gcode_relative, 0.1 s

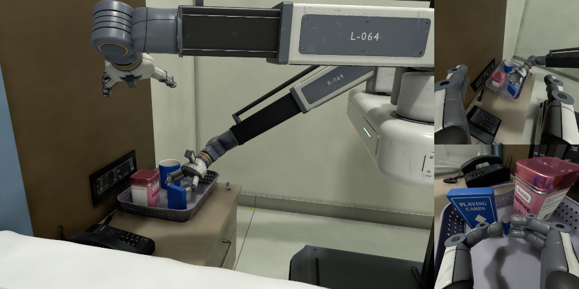R 675 -84 53, 39 82 -42, 91 -41 3, 9, tips 0 -14 129, 12 13 130, -12 11 131. L 648 140 426, 32 -84 -45, -92 -38 6, 126, tips 0 75 145, 12 -74 147, -12 -74 147. Camera 280 801 507, 25 -92 -29, -96 -27 0

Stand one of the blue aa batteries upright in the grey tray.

T1 G91 G1 X-0.2 Y0.0 Z-0.4 A0.3 B0.0 C-0.1 S0.0
